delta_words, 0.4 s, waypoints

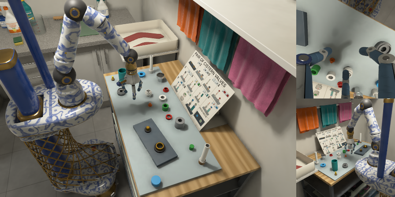R -88 847 924, 0 100 -1, -21 1 98, 71, tips 0 -43 147, 38 21 146, -38 22 147. Base. Camera 1815, 0 70 72, 100 0 0

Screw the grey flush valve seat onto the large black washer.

R left 87 down 65 away 120 tipaway 1 ccw 17 close 1t500500499i500500500m500500499 B500500500
